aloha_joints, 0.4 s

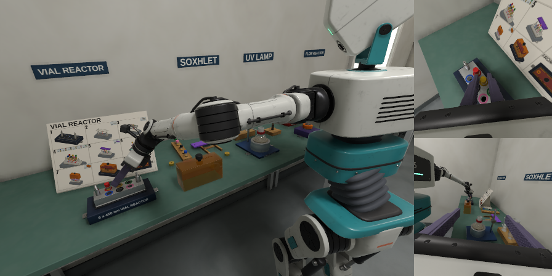R joints 34 38 -16 95 127 -80 117, 449 -102 1084, -8 99 -7, 100 8 2, 128. L joints 78 119 -98 92 -127 50 72, 194 844 914, 13 66 -74, 98 -20 -1, 24. Torso joints 350. Base. Camera -448 614 1331, 90 -17 -41, -20 -98 -5
[1.363, 2.077, -1.708, 1.607, -2.216, 0.881, 1.248, 0.19, 0.591, 0.665, -0.280, 1.661, 2.212, -1.397, 2.036, 1.00, 0.350, 0.000, 0.000, 0.000]

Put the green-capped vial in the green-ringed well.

[1.355, 2.098, -1.629, 1.626, -2.174, 0.932, 1.186, 0.19, 0.593, 0.666, -0.280, 1.661, 2.213, -1.397, 2.038, 1.00, 0.350, 0.000, 0.000, 0.000]
